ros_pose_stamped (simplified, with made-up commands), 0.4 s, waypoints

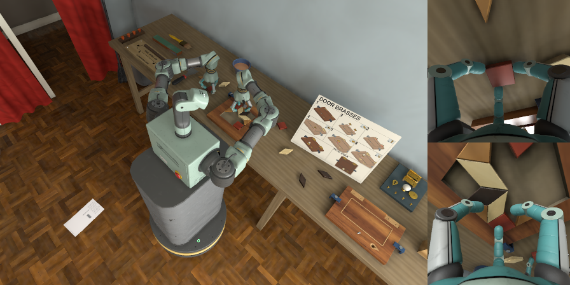R 530 92 862, 2 -2 -100, -38 93 -2, 49, tips 0 -37 142, 27 15 137, -26 15 137. L 535 355 828, 0 0 -100, 100 7 0, 52, tips 0 35 136, 29 -17 134, -29 -17 134. Base. Camera -337 -496 1995, 42 38 -83, 71 -70 4
right_pose: {position: {x: 0.5301, y: 0.0922, z: 0.8621}, orientation: {x: -0.192, y: 0.981, z: -0.011, w: 0.008}}
right_gripper: {position: 0.0494}
right_thumb: {thumb_x: 0.0000, thumb_y: -0.0375, thumb_z: 0.1423}
right_index: {index_x: 0.0270, index_y: 0.0153, index_z: 0.1373}
right_middle: {middle_x: -0.0255, middle_y: 0.0149, middle_z: 0.1370}
left_pose: {position: {x: 0.5353, y: 0.3546, z: 0.8278}, orientation: {x: -0.681, y: -0.733, z: 0.001, w: 0.001}}
left_gripper: {position: 0.0516}
left_thumb: {thumb_x: 0.0000, thumb_y: 0.0348, thumb_z: 0.1359}
left_index: {index_x: 0.0290, index_y: -0.0168, index_z: 0.1338}
left_middle: {middle_x: -0.0287, middle_y: -0.0167, middle_z: 0.1339}
base: {forward: 0.0000, left: 0.0000, turn_left: 0.000}

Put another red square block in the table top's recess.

right_pose: {position: {x: 0.5464, y: 0.0564, z: 0.8857}, orientation: {x: -0.127, y: 0.992, z: -0.008, w: 0.007}}
right_gripper: {position: 0.0698}
right_thumb: {thumb_x: 0.0000, thumb_y: -0.0431, thumb_z: 0.1460}
right_index: {index_x: 0.0374, index_y: 0.0211, index_z: 0.1457}
right_middle: {middle_x: -0.0367, middle_y: 0.0216, middle_z: 0.1453}
left_pose: {position: {x: 0.5354, y: 0.3546, z: 0.8277}, orientation: {x: -0.680, y: -0.733, z: 0.001, w: 0.001}}
left_gripper: {position: 0.0335}
left_thumb: {thumb_x: 0.0000, thumb_y: 0.0290, thumb_z: 0.1366}
left_index: {index_x: 0.0196, index_y: -0.0113, index_z: 0.1301}
left_middle: {middle_x: -0.0191, middle_y: -0.0110, middle_z: 0.1301}
